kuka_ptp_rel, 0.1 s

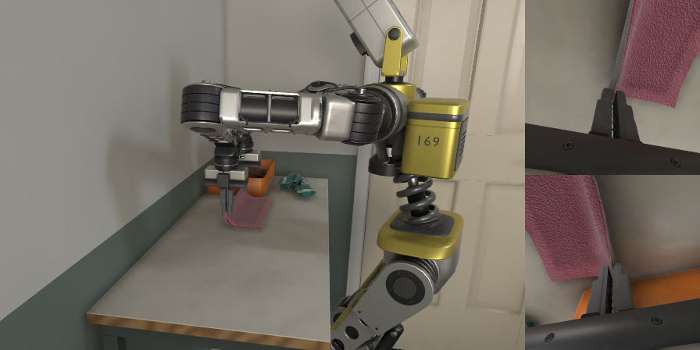R joints 93 11 -111 71 -80 72 -56, 508 -41 849, -1 0 -100, 92 40 -1, 4. L joints 96 40 -113 106 -90 70 -2, 418 163 849, -1 0 -100, -92 -40 1, 4. Torso joints 384. Base. Camera -201 969 1227, 51 -82 -26, -85 -53 2

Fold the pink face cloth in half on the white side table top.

R: PTP_REL {A1 -1.76, A2 -2.35, A3 0.14, A4 -5.22, A5 0.18, A6 -0.01, A7 -2.57}
R: GRIP(0.0)
L: PTP_REL {A1 -1.24, A2 -0.61, A3 -0.10, A4 -2.95, A5 0.00, A6 -0.79, A7 -2.14}
L: GRIP(3.4)
